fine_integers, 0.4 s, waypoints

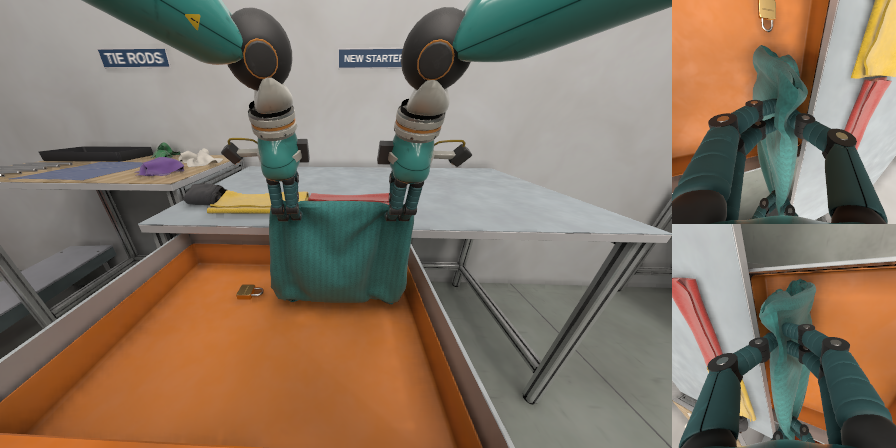R 583 -109 257, 37 -1 -93, -93 3 -37, 2, tips 0 -13 145, 12 5 147, -12 6 147. L 589 81 259, 37 -2 -93, 93 -2 37, 2, tips 0 9 144, 12 -11 146, -12 -9 146. Base. Head 0 26. Camera 200 0 415, 90 0 -43, 0 -100 0
58301,-10910,25743,-19769,20452,-3902,179,0,-1330,14533,1151,510,14666,-1151,607,14690,58922,8057,25909,20286,19884,3697,203,0,876,14434,1152,-1133,14566,-1151,-941,14633,0,0,0,-3,4492

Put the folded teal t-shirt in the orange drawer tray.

47423,-10711,15023,-20677,21476,-2187,0,0,1383,12987,1152,-1603,13527,-1151,-1601,13530,48055,8395,15204,21343,20900,2028,0,0,-1569,12948,1151,814,13648,-1151,1163,13589,1,-25,0,11,4489
